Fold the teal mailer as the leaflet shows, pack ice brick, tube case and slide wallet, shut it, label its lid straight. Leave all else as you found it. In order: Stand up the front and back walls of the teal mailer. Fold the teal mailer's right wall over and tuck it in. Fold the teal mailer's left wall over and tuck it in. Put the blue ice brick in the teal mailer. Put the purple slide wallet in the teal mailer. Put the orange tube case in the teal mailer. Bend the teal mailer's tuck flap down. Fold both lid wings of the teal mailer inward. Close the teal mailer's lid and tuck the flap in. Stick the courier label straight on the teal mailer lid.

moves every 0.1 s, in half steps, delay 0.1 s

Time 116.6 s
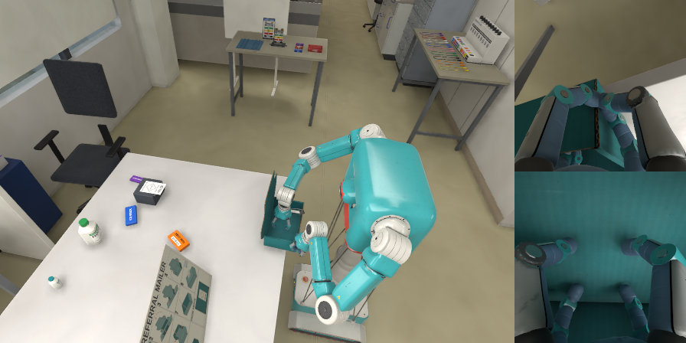C546 R536806451499600500417499444066t500460623i537500623m500540623r463500623e572751513 L550800410476596513513517402020t500503617i506500616m500469623r493500617e570769334

Rr503500500 L493502487489534503500t500480483i472500475r530500474
Ri506500501m500499500r502500500 L492504489490532504500m500524489
Rr501500500 L493502490490528504500
Ri505500501r500500501 L493502490493520504500
Rt500501500r499500501 Lm500521491
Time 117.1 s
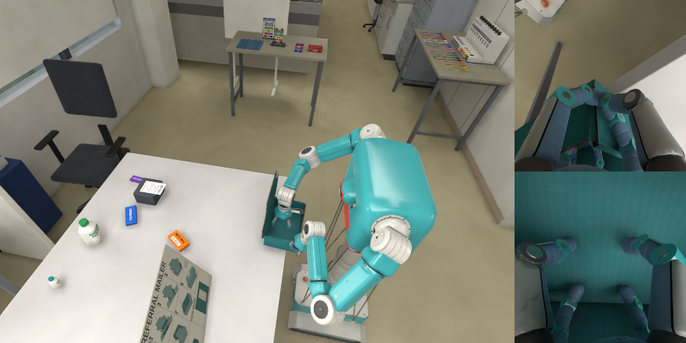C546 R536805451498600500417498444067t500460624i539500623m500540623r464500622e572751513 L549800410480597513485510402016t500502619i506500619m500473621r494500619e564764332

Rt500501499r498500501 Li470500473
Rm500499501
Ri506500501r497500501 Lt500480483i470500473r529500474
Rr496500502 Lt500487489i477500482m500519494r522500483
Rr495500502 L497506492t500502499i493500497m500515499r506500497
Rr494500502 L493512493493510507500t500513503i507500503m500511501r492500503
Ri507500501m500498501r493500502 L487520496490512507500t500512504i509500504m500512501r490500505
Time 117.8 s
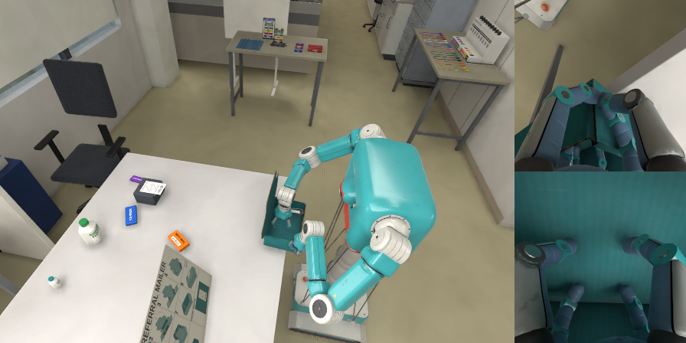C546 R536805451498600500417498444066t500461623i539500623m500540623r464500622e572751514 L549799410480597513482509402018t500504620i508500620m500473622r494500619e563764332

L483528497489512506500t500509503i509500504m500515500r488500505
Rr492500502 L483530497489510506500i507500503m500518498r487500505
Ri508500501r491500502 L483522497492510503500m500522496r488500504
Rr491500501 L483514497497508500500i502500500m500526493r488500504
Ri509500501r491500501 L483514497m500528492r487500504
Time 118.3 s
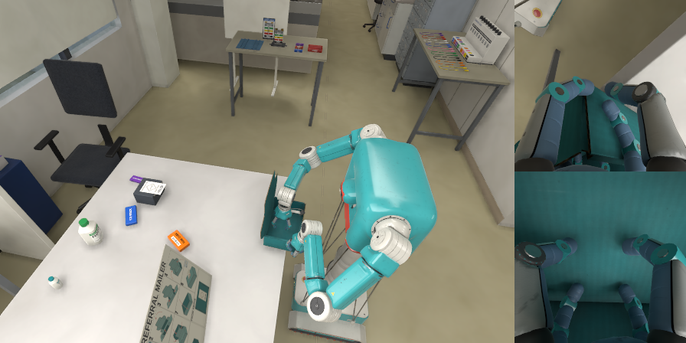C546 R536806451498600500417498444066t500461623i538500623m500540624r463500623e572751513 L546801410478597510474504403033t500516623i518500624m500469627r489500621e561763334

Rr490500501 L486514497496502501500i500500499m500530490r486500505
Ri509500501 Li499500500m500532488r485500505
Rm500499500 Li498500500m500534487r484500505
Rt500499501i509500501r492500501 Lt500493500m500519494r483500505
Lt500486497m500515497
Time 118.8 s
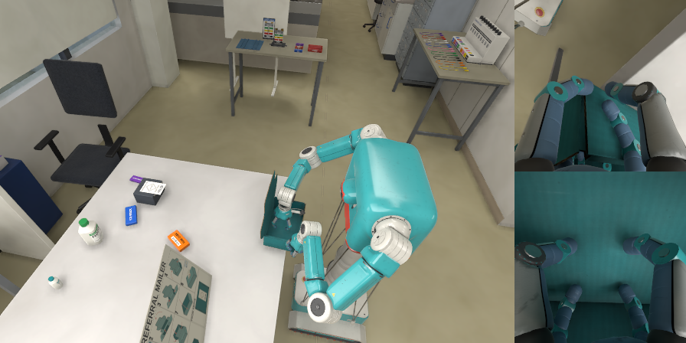C546 R536806451498600500417498444066t500461623i539500623m500540624r460500623e572751513 L546801410479597512472506404032t500516623i519500624m500470627r489500621e561762333

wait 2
Rm500499499 Lr486500504
hold
Rr494500501
hold
Ri507500502m500501501r495500501
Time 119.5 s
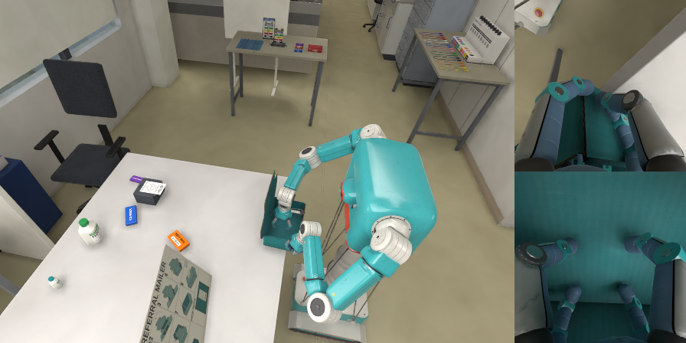C546 R536806451499600501417499444064t500461623i541500623m500539623r459500623e572751513 L545802410478597512472505404020t500502620i518500624m500469627r485500623e561762333

hold
Rt500498500i506500501m500501500
Ri506500502
hold
Rt500498500r496500501 Lm500503498
Rt500501500 Lm500517496
Rt500501500r497500500 L489510497r489500503
Lr497500501
Ri506500501 Lm499517496
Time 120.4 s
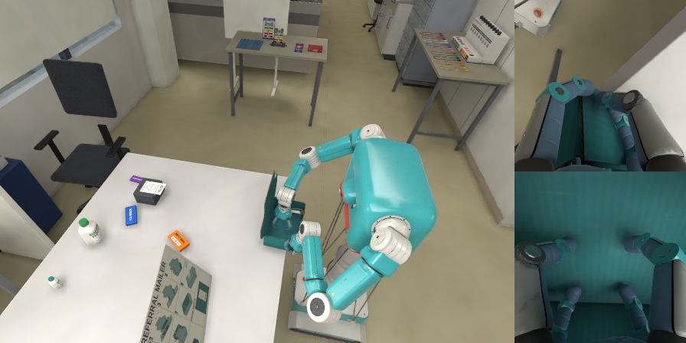C546 R536806451499600500417499444067t500460623i540500623m500540623r459500623e572751513 L545802410478597511472505404021t500502620i518500624m500468627r480500624e561762333

Rr498500501 Lm498517496r498500500
Ri505500501 Lm498517496r498500500
hold
hold
Rt500501500r499500501
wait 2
Ri504500502 Lt500501503i493500499m500513496r506500500
Rr500500501
Li493500499r506500499
Li494500500m500511497r508500499
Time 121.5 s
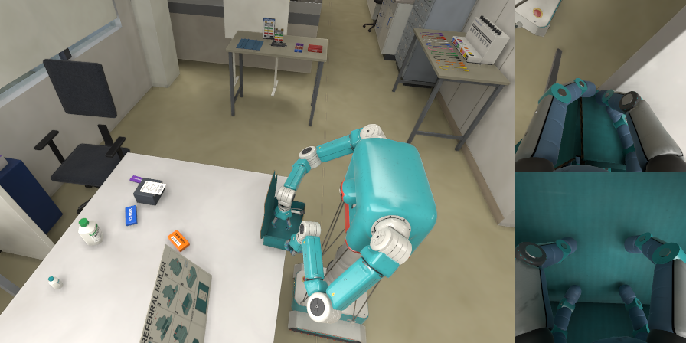C546 R536806451499600500417499444066t500460623i541500623m500540623r459500623e572751513 L545802410478597511472505404022t500503623i514500624m500468627r483500624e561762333

Ri503500501 Li494500500r508500499
Rr500500501 Li494500500m500510497
Li492500499m500510497r509500499
Lm500509497r509500498
Ri502500501r500500501 Lm500508498r509500498
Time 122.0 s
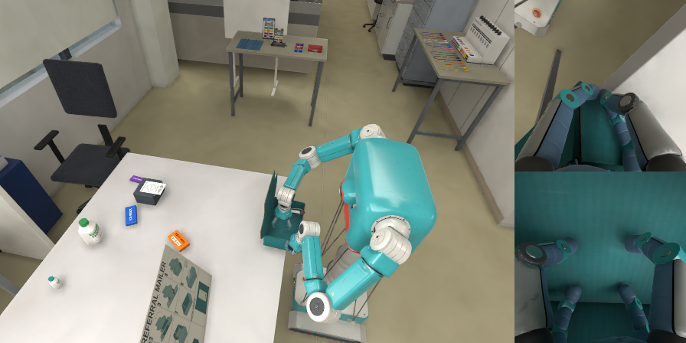C546 R536806451499600500417499444066t500461623i541500623m500540623r460500623e572751513 L544803410478597511472504404023t500504624i510500625m500467626r487500625e561762333

Rt500499500 Lt500497498i492500496m500510497r507500496
Ri501500502 Lt500495497i490500494m500513496r509500495
Rr501500501 Lr508500495
Lt500496498
Ri501500501 Lt500497498
hold
Ri500500501 Li491500495
Li492500496
hold
Rr502500500
Ri499500501 L496502496504502499500t500498498
L494500494517506494500r507500497
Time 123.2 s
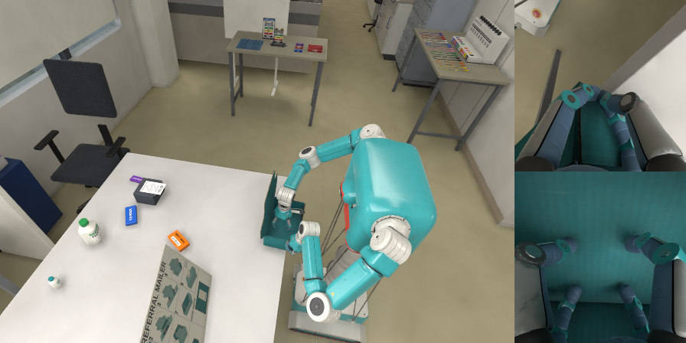C546 R536806451499600500417499444067t500460623i541500623m500540623r460500623e572751513 L544803410478597511472504404022t500503623i508500625m500467624r491500624e561762333

L494498494523506492500i493500496
L494498494517504494500r506500497
Ri498500501 L496496496510502499500
Rt500501500
Rr503500501 L497496497501500499500
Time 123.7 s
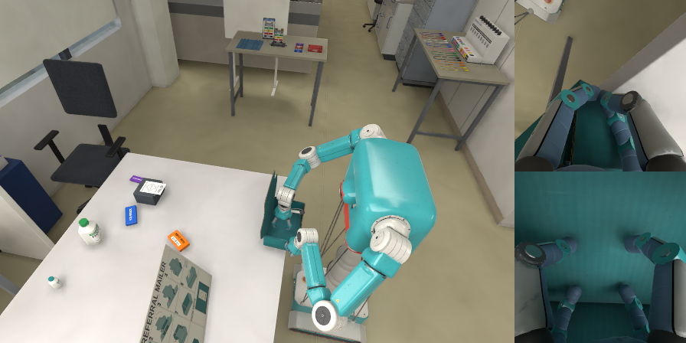C546 R536806451499600500417499444067t500460623i541500623m500540623r459500623e572751513 L544803410483595525469519407021t500503622i509500624m500468624r491500624e565761325

hold
Li494500497r505500497
Ri497500501 Lt500498498
Rr504500500
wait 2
Ri496500501 Lt500498499
Li493500497m500508498
Rt500499500 Lt500497499i493500496m500508501
Li492500496r506500497
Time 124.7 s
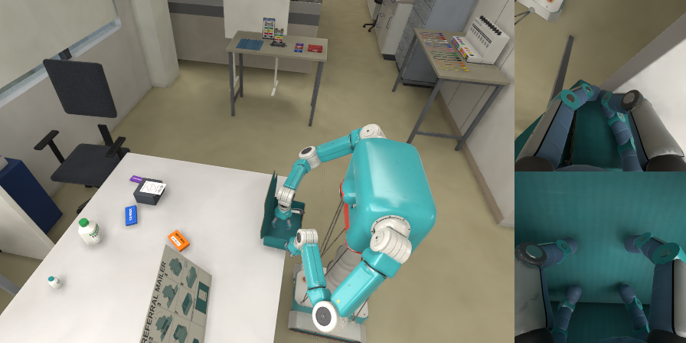C546 R536806451499600500417499444066t500461623i541500623m500540623r459500623e572751513 L544803410483595526469520407022t500503621i509500624m500468625r491500623e565761325

Rr505500501 Lt500497499
Ri495500501 Li491500496m500509500
Lt500497499
hold
Ri495500500 Lm500509499
Lt500497499m500509500r507500497
Rr506500500 Lt500496499i490500496
Ri494500500
hold
Li490500495m500509499
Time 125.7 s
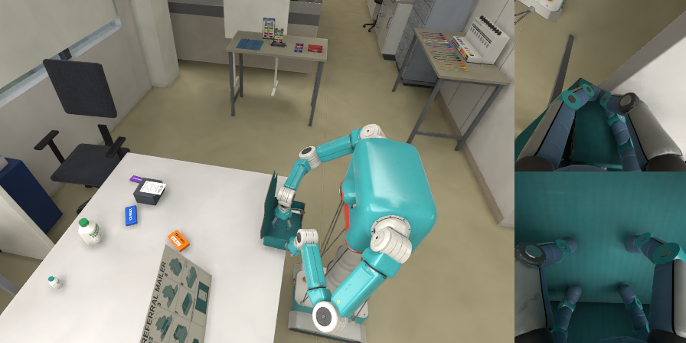C546 R536806451499600500417499444067t500460623i541500623m500540623r459500623e572751513 L544802410483595526469520407020t500502623i508500625m500469629r491500624e565760325

Rt500499500i495500500m500501500r505500500 Lt500497498
R500508506501502499500t500497500i497500501m500503500r503500500 L496502499496498501500
R496492510501506499500i498500501r502500500 L497502500492496503500
R497462508501510499500r501500500 L500502500486496503500
R503426500500508500500i501500500r497500500e483472508 L503500500484496504500
R510410490i503500499r496500500 L503500500489498503500
R513410484500496500500e472452503
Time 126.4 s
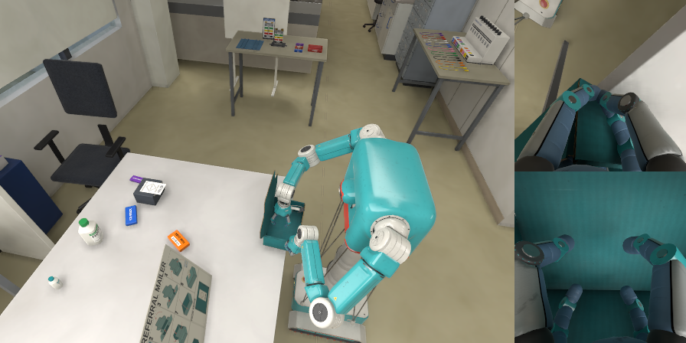C546 R535798452499600501414500448072t500457623i539500624m500542623r461500623e570748515 L544802410480596519470512405020t500503623i508500625m500469629r491500624e562761329

R510430484500486500500i503500499e470448501
R504458487500476500500i502500500e479460498
R500480486499468501500 L501502499
R499488484499464501500
R500492486499464501500
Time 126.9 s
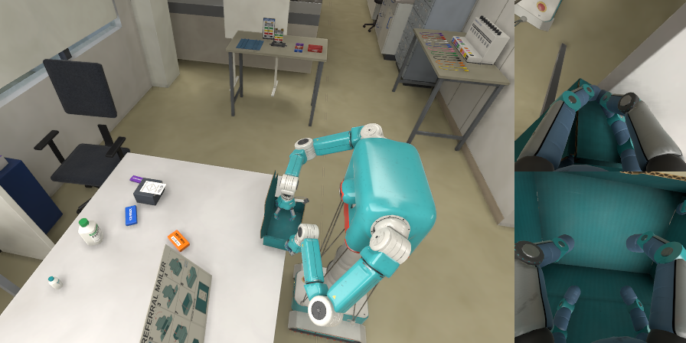C546 R537783448499600500424499436072t500457623i543500623m500543623r458500623e565738514 L544802410480596517470511405020t500503623i508500625m500469629r491500624e562761330

R499494487500464503500
R499494487500462503500
R497494486499462501500
R497492486499464501500
R499492487500464500500
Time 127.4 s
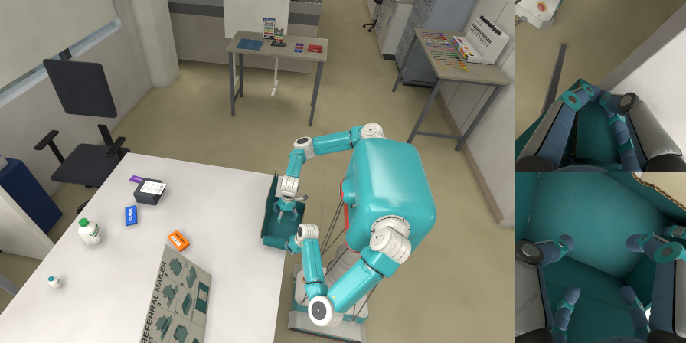C546 R536782445497600499450497413072t500457623i543500623m500543623r458500623e563735512 L544802410480596517470511405021t500503623i508500625m500469629r491500624e562761329

R499494487500462500500
R499494487499462501500
R497492486500464503500
R499492487500464503500
R499492487499462501500
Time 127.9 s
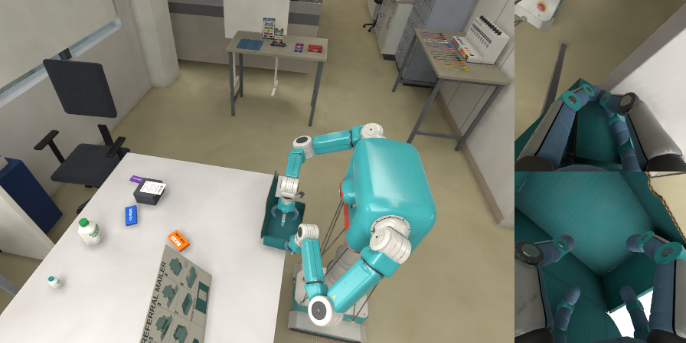C546 R535780441497600498483497402072t500457623i543500623m500543623r458500623e561732510 L544802410480596517470511405020t500503623i508500625m500469629r491500624e562761329

R499492487499462501500
R497494486499464501500
R499494487499464501500
R499492487499464501500
R499492487499464501500
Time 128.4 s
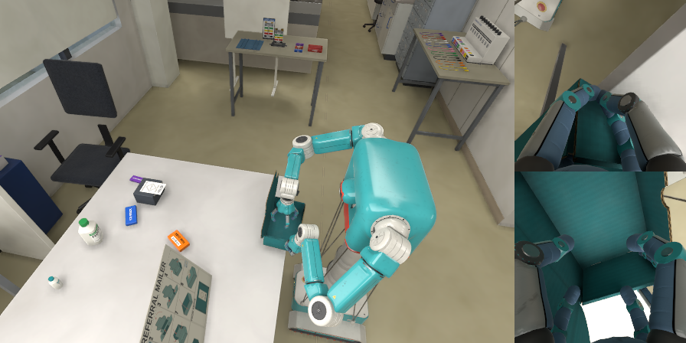C546 R535779438497600495518496402072t500457623i543500623m500543623r458500623e560729508 L544802410480596517470511405021t500503623i508500625m500469629r491500624e562761329

R497494486500464503500
R494494483501464501500
R486500469500470500500
R472510449499482501500
R466518440499492501500
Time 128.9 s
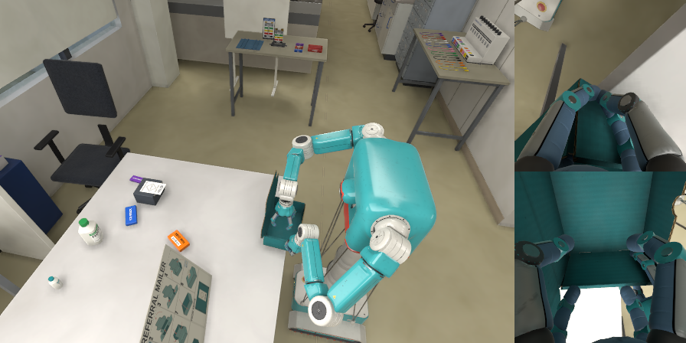C546 R533778433498600494548496412072t500457623i543500623m500543623r458500623e559726503 L544802410480596517470511405021t500503623i508500625m500469629r491500624e562761329

R466518446
R478512463
R490504484
hold
hold
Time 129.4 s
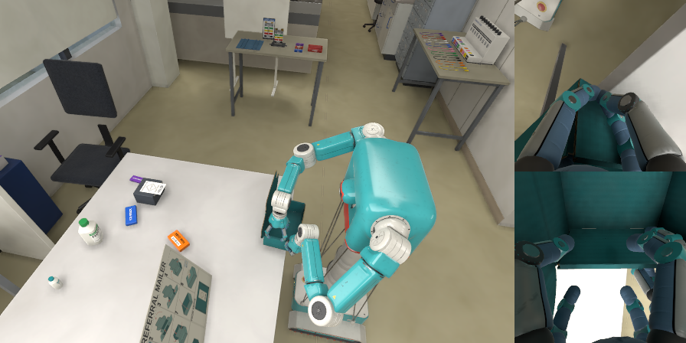C546 R526782421498600494551496414072t500457623i543500623m500543623r458500623e559726489 L544802410480596517470511405021t500503623i508500625m500469629r491500624e562761330

R501500499
R499512499
R496526499
R496540499
R494552497
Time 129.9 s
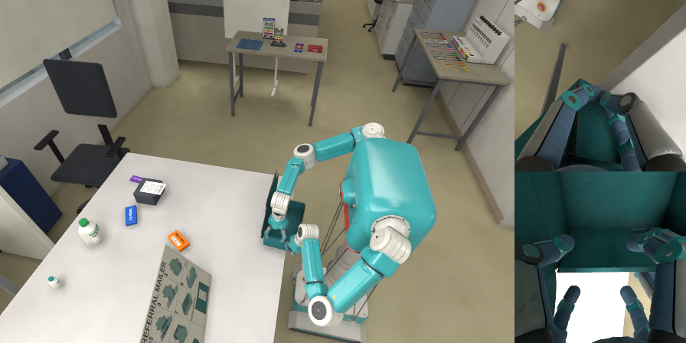C546 R525785421497600494551496414072t500457623i543500623m500543623r458500623e559727489 L544802410480596517470511405021t500503623i508500625m500469629r491500624e562761329

R496552499
R499546499501500501500
R500542500
R500538500
R500532500
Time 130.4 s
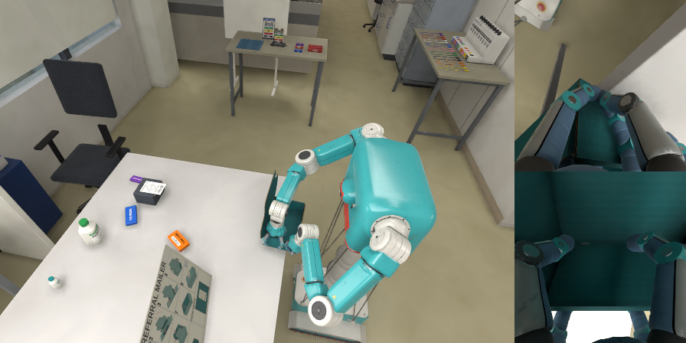C546 R524797421497600495551497414072t500457623i543500623m500543623r458500623e562733485 L544802410480596517470511405021t500503623i508500625m500469629r491500624e562761329

R500522500
R500510500
R500502500
hold
hold
Rt500505500i495500500m500495500r505500500 Lt500500499i494500497m500522493r503500498
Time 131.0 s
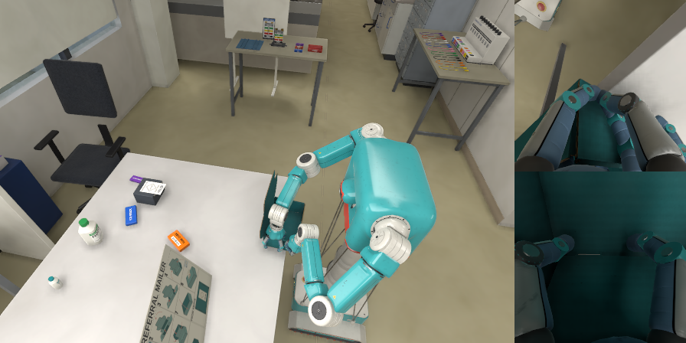C546 R524804421497600495551497414072t500457623i543500623m500543623r458500623e564736484 L543802410480596517470511405021t500503623i508500625m500469629r491500624e562761329

R501498499 Lt500497499i490500495m500526491r507500497
Rt500505500i495500500r505500500 Lt500497498i491500495m500526491
Rt500505500i495500500m500495500r505500500 Lt500497498
Rt500505500i495500500m500495500r505500500 Lt500498498
Rt500505500i495500500m500495500r506500500 Lr506500496
Rt500505500i495500500m500495500r506500500
